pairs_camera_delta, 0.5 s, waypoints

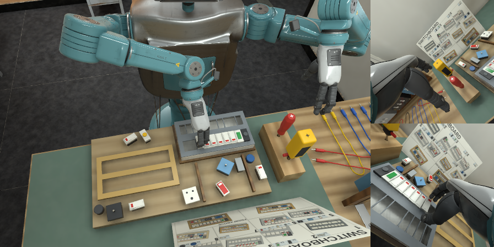R 47 31 851, 0 52 85, 21 84 -51, 50, tips 15 14 124, 21 79 125, 4 79 125. L 347 -83 723, 0 52 86, -9 -85 51, 96, tips 15 12 123, 21 -106 124, 4 -106 125. Camera 854, 0 -52 -86

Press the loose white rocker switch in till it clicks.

R: position x=-2 y=-3 z=+21 rotation rx=+0.1 ry=+0.0 rz=+0.0 grip=+1 thumb thumb_x=+0 thumb_y=+0 thumb_z=+0 index index_x=+0 index_y=+0 index_z=+0 middle middle_x=+0 middle_y=-1 middle_z=+0 | L: position x=+0 y=+0 z=+0
